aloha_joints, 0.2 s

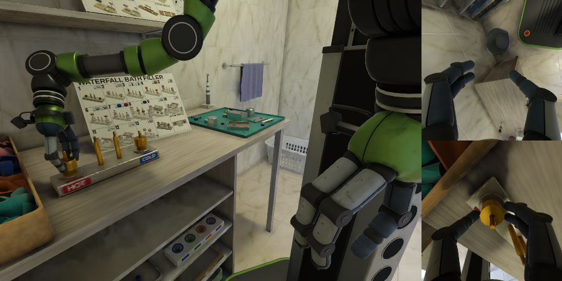R joints 9 26 60 38 -90 82, 612 -245 76, 0 -3 -100, -5 -100 3, 42, tips 0 -30 145, 12 29 147, -12 30 146. L joints 0 -44 136 0 -110 0, 209 220 132, 38 0 -93, -93 0 -38, 60, tips 0 39 145, 12 -38 146, -12 -38 146. Torso joints 768. Base. Camera 382 331 314, -27 -89 -36, -95 30 -2
[0.001, -0.768, 2.369, 0.002, -1.913, -0.005, 0.47, 0.000, 0.039, 0.145, 0.012, -0.038, 0.146, -0.012, -0.038, 0.146, 0.163, 0.448, 1.040, 0.659, -1.571, 1.433, 0.33, 0.000, -0.030, 0.145, 0.012, 0.029, 0.147, -0.012, 0.030, 0.146, 0.768, 0.000, 0.000, 0.000]

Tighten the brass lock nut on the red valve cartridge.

[0.000, -0.768, 2.369, 0.001, -1.914, -0.004, 0.48, 0.000, 0.039, 0.145, 0.012, -0.039, 0.147, -0.012, -0.039, 0.147, 0.162, 0.447, 1.043, 0.659, -1.571, 1.435, 0.48, 0.000, -0.040, 0.145, 0.012, 0.038, 0.147, -0.012, 0.038, 0.146, 0.768, 0.000, 0.000, 0.000]
